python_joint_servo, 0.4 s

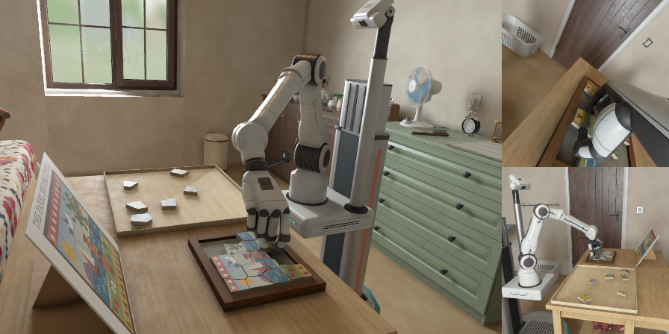R joints -34 15 106 33 49 -95, 463 426 29, 1 3 -100, 7 100 3, 24, tips 24 36 155, 24 98 157, 9 64 89, -14 60 80, -31 59 72. Torso joints 324. Base. Camera 939 1238 529, -43 -86 -30, -90 43 7
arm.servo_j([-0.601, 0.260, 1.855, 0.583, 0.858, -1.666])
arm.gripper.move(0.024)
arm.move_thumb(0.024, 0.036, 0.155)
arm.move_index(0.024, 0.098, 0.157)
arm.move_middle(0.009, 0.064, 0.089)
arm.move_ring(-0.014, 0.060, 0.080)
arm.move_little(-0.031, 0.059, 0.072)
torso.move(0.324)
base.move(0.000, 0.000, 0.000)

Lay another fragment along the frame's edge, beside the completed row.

arm.servo_j([-0.602, 0.266, 1.864, 0.598, 0.845, -1.678])
arm.gripper.move(0.009)
arm.move_thumb(0.025, 0.048, 0.151)
arm.move_index(0.026, 0.088, 0.153)
arm.move_middle(0.009, 0.064, 0.088)
arm.move_ring(-0.014, 0.061, 0.079)
